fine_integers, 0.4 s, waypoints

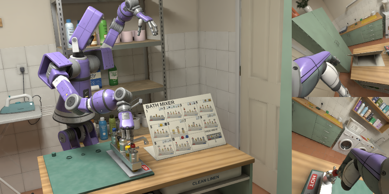R 628 -344 166, 3 0 -100, 61 -79 2, 0, tips 21 44 80, 18 46 124, 6 44 74, -10 41 66. L 347 280 615, 0 0 -100, -100 0 0, 96, tips 15 12 123, 21 -106 124, 4 -106 125, -13 -107 122. Base. Camera 1436 -1413 704, -54 81 -24, 84 54 -7
62849,-34355,16621,29618,10094,355,0,2105,4384,8038,1750,4603,12380,570,4402,7433,-977,4053,6618,34729,27995,61536,22203,-22208,-2,9600,1501,1199,12308,2111,-10567,12423,400,-10620,12530,-1256,-10690,12154,0,0,0

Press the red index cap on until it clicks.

62434,-34171,14752,29727,10151,51,0,2103,4413,8040,1713,4873,12497,568,4401,7423,-979,4053,6608,34843,27918,61611,22207,-22213,0,9600,1500,1199,12308,2112,-10565,12424,401,-10619,12530,-1256,-10691,12154,0,22,3
